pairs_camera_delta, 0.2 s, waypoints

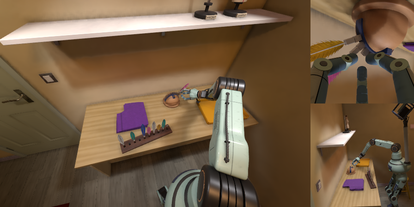R 244 -86 1012, -66 -10 74, -73 28 -62, 16, tips 0 -17 146, 13 7 146, -14 8 146. Base. Camera 834, 0 -66 -76

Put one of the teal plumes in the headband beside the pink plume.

position x=-20 y=+6 z=-25 rotation rx=+0.5 ry=+1.5 rz=-0.6 grip=+4 thumb thumb_x=+0 thumb_y=-1 thumb_z=+0 index index_x=+3 index_y=+1 index_z=+1 middle middle_x=-2 middle_y=+2 middle_z=+0 | base forward=+0 left=+0 turn_left=+0.0
